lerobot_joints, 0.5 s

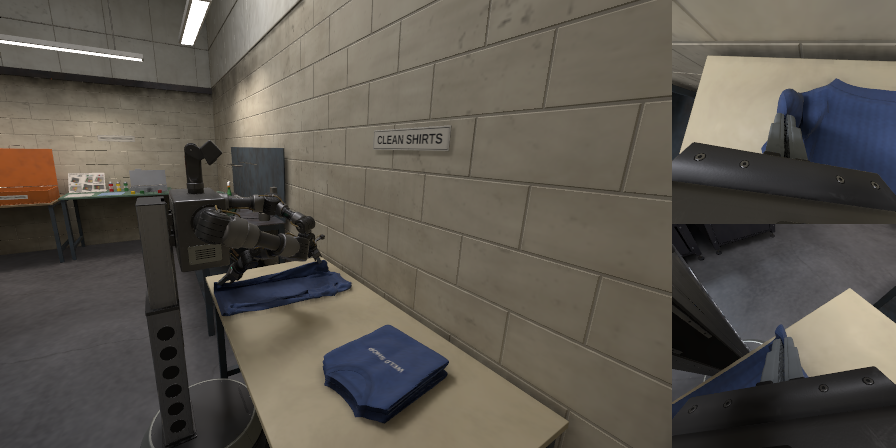R joints 67 -5 -112 110 -34 -3 -142, 142 150 59, -58 50 -64, 47 85 23, 4. L joints 88 1 -116 66 -69 -28 -28, 686 126 86, 52 28 -81, -2 -94 -34, 3. Torso joints 763. Base. Camera -88 -1366 722, 50 83 -24, 86 -51 2
{"right_j1.pos": 67.5, "right_j2.pos": -5.5, "right_j3.pos": -112.5, "right_j4.pos": 110.3, "right_j5.pos": -33.8, "right_j6.pos": -2.7, "right_j7.pos": -142.5, "right_grip.pos": 3, "left_j1.pos": 87.9, "left_j2.pos": 0.8, "left_j3.pos": -115.7, "left_j4.pos": 66.1, "left_j5.pos": -69.4, "left_j6.pos": -27.8, "left_j7.pos": -28.4, "left_grip.pos": 3, "t1.pos": 763.4, "forward.pos": 0.0, "left.pos": 0.0, "turn_left.pos": 0.0}

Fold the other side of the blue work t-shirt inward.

{"right_j1.pos": 68.0, "right_j2.pos": -8.4, "right_j3.pos": -112.1, "right_j4.pos": 107.7, "right_j5.pos": -35.4, "right_j6.pos": -1.6, "right_j7.pos": -139.9, "right_grip.pos": 5, "left_j1.pos": 88.3, "left_j2.pos": 5.1, "left_j3.pos": -115.2, "left_j4.pos": 70.0, "left_j5.pos": -66.9, "left_j6.pos": -28.2, "left_j7.pos": -29.1, "left_grip.pos": 0, "t1.pos": 763.4, "forward.pos": 0.0, "left.pos": 0.0, "turn_left.pos": 0.0}
